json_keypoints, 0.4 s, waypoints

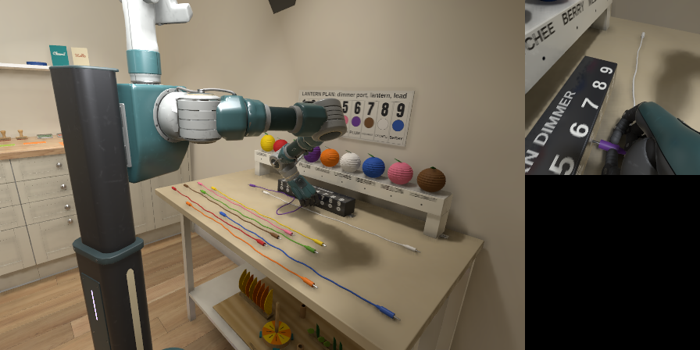R 571 -266 18, 49 -1 -87, -38 -90 -20, 0, tips 17 36 106, 19 57 108, 6 45 63, -10 43 56, -22 42 51. Base. Camera -419 -596 442, 84 47 -29, 49 -87 2
{"arm": {"points": [512.9, -264.7, 122.6, 575.2, -256.3, 19.8, 567.4, -274.8, 15.7], "thumb": [17.0, 35.8, 106.0], "index": [19.2, 57.3, 108.2], "middle": [6.4, 45.1, 63.5], "ring": [-10.4, 43.1, 55.9], "little": [-21.9, 41.7, 51.0]}, "base": [0.0, 0.0, 0.000]}

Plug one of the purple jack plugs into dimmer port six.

{"arm": {"points": [515.7, -265.7, 122.5, 577.8, -257.5, 19.7, 570.2, -275.6, 15.6], "thumb": [19.9, 52.8, 96.1], "index": [22.1, 41.2, 97.2], "middle": [6.4, 44.1, 64.5], "ring": [-10.4, 42.1, 56.9], "little": [-20.9, 41.7, 52.0]}}
